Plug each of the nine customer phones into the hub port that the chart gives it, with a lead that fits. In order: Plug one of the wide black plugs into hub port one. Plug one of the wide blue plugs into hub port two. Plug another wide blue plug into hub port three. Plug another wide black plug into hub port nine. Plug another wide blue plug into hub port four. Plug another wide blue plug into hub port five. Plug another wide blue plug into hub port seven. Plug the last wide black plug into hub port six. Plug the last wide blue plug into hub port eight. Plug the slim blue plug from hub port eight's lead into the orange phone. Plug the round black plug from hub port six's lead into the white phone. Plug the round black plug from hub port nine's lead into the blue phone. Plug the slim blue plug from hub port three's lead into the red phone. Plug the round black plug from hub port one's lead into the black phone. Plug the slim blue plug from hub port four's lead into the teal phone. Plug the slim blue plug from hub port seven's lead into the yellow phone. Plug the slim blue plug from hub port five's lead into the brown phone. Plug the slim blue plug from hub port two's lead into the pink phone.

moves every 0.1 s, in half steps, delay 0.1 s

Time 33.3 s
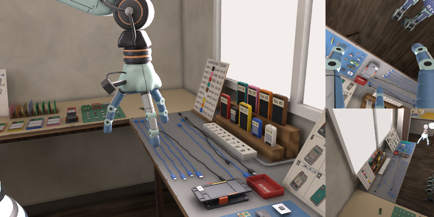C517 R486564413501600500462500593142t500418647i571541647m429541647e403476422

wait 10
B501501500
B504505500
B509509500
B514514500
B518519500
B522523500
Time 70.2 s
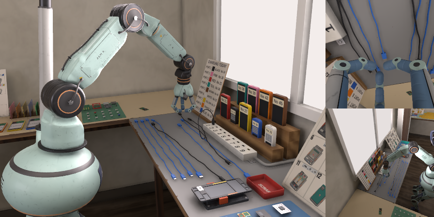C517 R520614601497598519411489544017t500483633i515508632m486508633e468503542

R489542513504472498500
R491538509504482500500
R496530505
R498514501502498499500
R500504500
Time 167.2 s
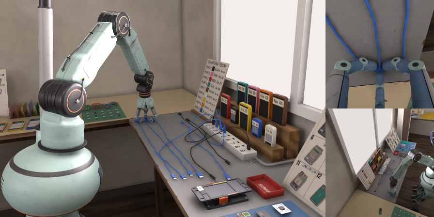C517 R472634631498597523409488541014t500485632i514507632m488508630e451508563

Rm498500504
hold
Rt500505500i496498500m501499504
R499512498m501499503
Rt500505500i496498500
Rt500499500i496498500m501498503
Ri499500500m501498503
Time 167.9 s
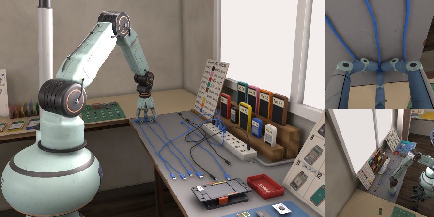C517 R473634631498597523409488541010t500488633i511506633m488508630e451508563

hold
R499510498t500503499i497499498m499501502
Rt500505498i495498497m501500501
R499508498t500507496i492496494m503499499
Ri492495494m504498499
R499504498
R500496500m502499501
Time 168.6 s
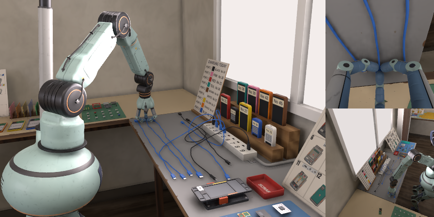C517 R472634631498597523409488541005t500489631i508506632m491505628e452508563

R500486500m501499501
R500472500t500502499i496497497m499500502
R500460500i496497498
R500456500
R500462500t500503499m500500501
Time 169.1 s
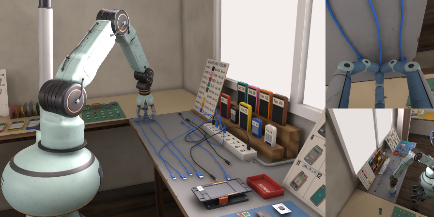C517 R472629631498597523410488541002t500490631i507505632m492504628e450505561

R500478500
hold
hold
Rt500503498i496496496
R499498503
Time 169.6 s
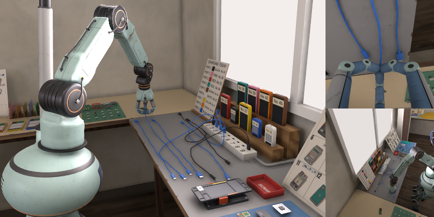C517 R472623631498597523409488541002t500491632i506505632m492505629e449502559

R499486514500498500500
R499472528500496500500
R499452544499494498500
R502440549
R518442525498504501500
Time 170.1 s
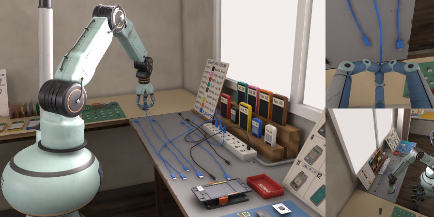C517 R472615638498597522408489538002t500491632i506505632m492505629e448502559

R538452491496512502500
R554462457496520500500
R563468436494526501500
R568470427494528501500
R568472425493530499500t500504498i495495496m502499500
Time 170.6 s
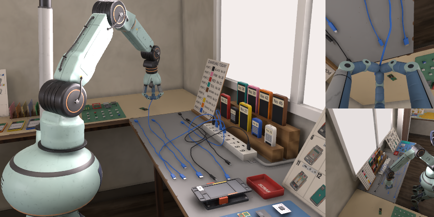C517 R485603630500598519416490553002t500491632i506505632m492505629e449498553

R569472426491530500500i494495495
R569472426491528500500t500505497i493495495m503499499
R569474426492528502500m503499499
R568476425494530501500t500505497
R566482424494532501500i493494494
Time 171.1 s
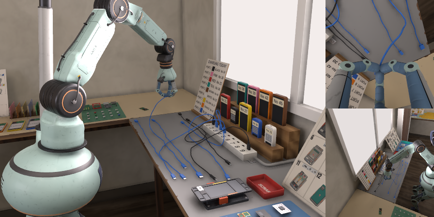C517 R505596609503599512434493575001t500491632i506506633m493504629e454493543

R566488421492534502500
R568492420495534503500
R566496421495534503500
R566496421495536503500
R566496421495536503500
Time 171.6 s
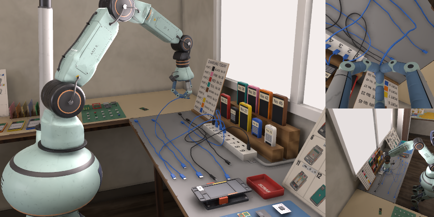C517 R523593587503600506462495592001t500491632i506506633m493504629e459493535

R566496421495534503500
R568496420495534503500
R568496420495536503500
R567498418495534503500
R569506422496530502500t500504498i495495496m501500500
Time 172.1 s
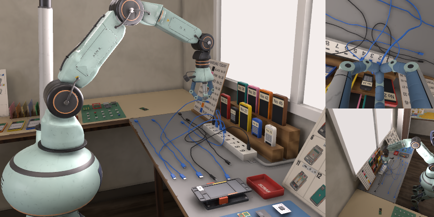C517 R542592564500600502495498600001t500491632i506506633m493504629e468496529

R571512425497526499500
R571516425497524499500i494495495m502499499
R570518428499522498500t500505497i493494495m503498499
R562526437499516498500i493494494m503498498
R549538451499512498500t500506496i492493494m504498498
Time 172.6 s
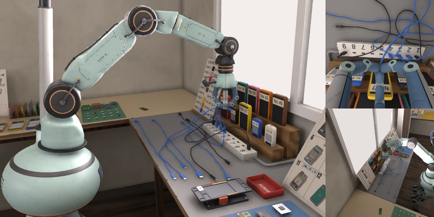C517 R562596544500600500518500598001t500491633i506506633m493504630e481506522

R531552470499508498500
R517564484
R507568492i492493493
R500564496500500500500
R480550497500500504500
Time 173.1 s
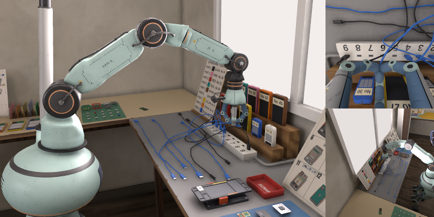C517 R568612538500600500523500597001t500492633i506505634m493504630e489516520

R462532500498500508500
R441518504497500511500
R430508508494500514500
R429502516494500519500
R433502523494500523500
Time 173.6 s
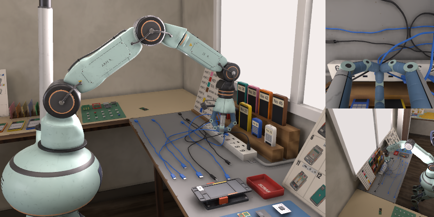C517 R554619538490599497523506597001t500492633i506505634m493504630e487514521

R450512525494500522500
R473522521494500519500
R500530516
R516532509
R520516507503500494500
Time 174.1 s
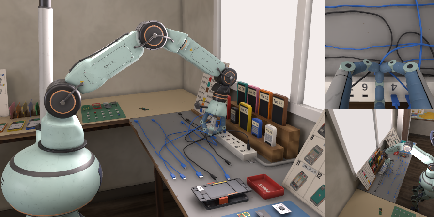C517 R545624544475597493522513597001t500492633i506505634m493504630e489518526

R519498506505500484500
R518486504506500477500
R519484506507500471500
R517486507510500467500t500506496i493494494m503499498
R514490506511500465500t500504498i495495496m501500500
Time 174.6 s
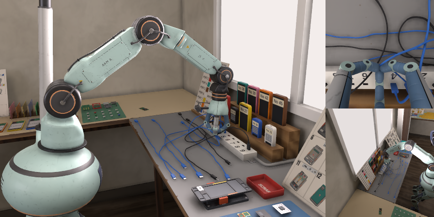C517 R551623546494600498523503597001t500491633i506506634m493504630e486514525

R514494504511500465500i496495496m500501500
R514496504512500464500
R514496504511500465500m501500500
R511498503507500471500
R504498503
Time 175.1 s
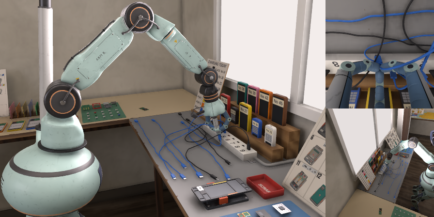C517 R556621547526596508522486597001t500491633i506506634m492504631e478503523

R500496500502500499500
R497490499496500514500i495495496
R496482497492500527500
R505474502492500532500i494494495m502499499
R517468507495500532500t500505497
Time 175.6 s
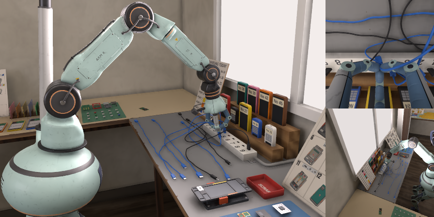C517 R555618547517598505523491597001t500492633i506506634m492504631e478503523

R533478510499498528500i493493494m503498498
R543490513504498525500t500506496i492493493m504498497
R539498513503500519500t500506496
R528500510502500512500i491493493m505498497
R512502505i492494494m504498498
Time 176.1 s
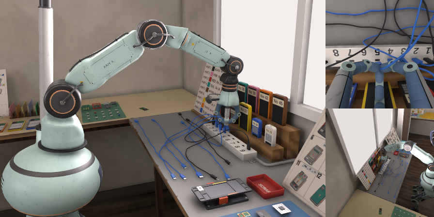C517 R564614550494600505523496597000t500492633i506505634m493504631e489517524

Rt500504497i494495495m502500499
R500500500t500503498i495495496m501500499
hold
R500502500501502502500
R496506500501512502500
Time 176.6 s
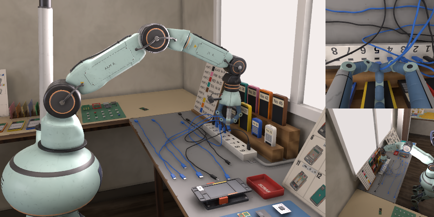C517 R564614550493600506523496597000t500492633i506505634m492504631e490521524

R491512500499518503500
R493510499499514503500
R498508501
R500508500
R500508500
